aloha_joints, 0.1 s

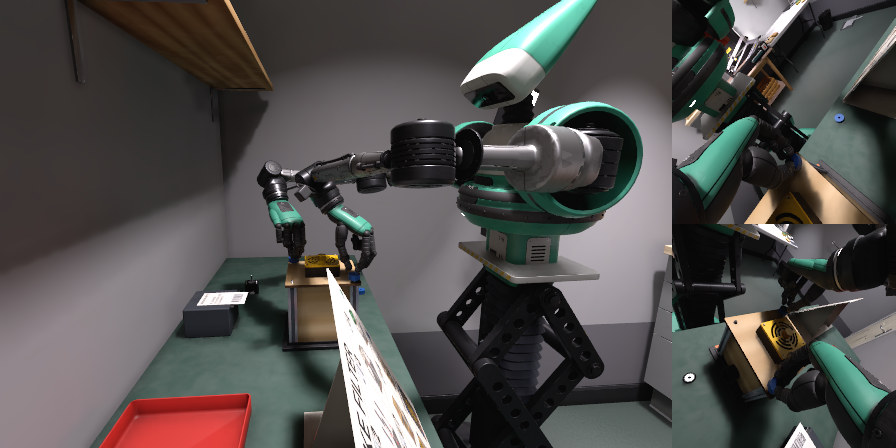R joints 76 25 -68 57 106 -94 -87, 520 -101 188, 0 -1 -100, -49 87 -1, 7, tips 13 36 124, 24 58 126, 6 56 125, -10 40 66, -21 39 60. L joints 94 15 -101 80 120 -108 -135, 378 37 194, 0 0 -100, 93 -37 0, 8, tips 16 -35 124, 24 -58 125, 7 -59 126, -10 -40 66, -21 -39 60. Torso joints 366. Base. Camera 473 798 450, -7 -98 -21, -100 7 0
[1.648, 0.255, -1.756, 1.402, 2.095, -1.881, -2.354, 0.08, 0.016, -0.035, 0.124, 0.024, -0.058, 0.125, 0.007, -0.059, 0.126, -0.010, -0.040, 0.066, -0.021, -0.039, 0.060, 1.322, 0.429, -1.186, 1.003, 1.859, -1.645, -1.516, 0.07, 0.013, 0.036, 0.124, 0.024, 0.058, 0.126, 0.006, 0.056, 0.125, -0.010, 0.040, 0.066, -0.021, 0.039, 0.060, 0.366, 0.000, 0.000, 0.000]

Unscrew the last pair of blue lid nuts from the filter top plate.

[1.625, 0.264, -1.765, 1.389, 2.097, -1.844, -2.316, 0.09, 0.015, -0.035, 0.124, 0.024, -0.058, 0.125, 0.007, -0.059, 0.125, -0.010, -0.040, 0.066, -0.022, -0.039, 0.059, 1.321, 0.450, -1.176, 1.044, 1.855, -1.615, -1.435, 0.14, 0.015, 0.038, 0.124, 0.024, 0.058, 0.126, 0.007, 0.073, 0.131, -0.010, 0.040, 0.066, -0.021, 0.039, 0.059, 0.365, 0.000, 0.000, 0.001]
